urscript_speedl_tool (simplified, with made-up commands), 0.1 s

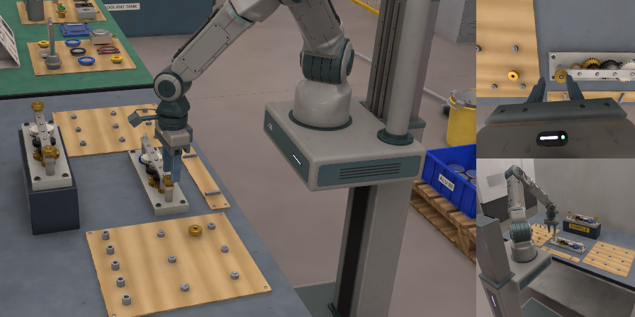R -118 770 1412, -1 100 1, -42 -1 91, 42. Base. Camera 870, 2 46 89, 100 -5 0

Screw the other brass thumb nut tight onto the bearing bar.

speedl(in_tool([0.004, -0.060, -0.001, 0.02, -0.02, -1.37]), a=5)
rq_move(158)
set_base([0.000, 0.000, 0.00])
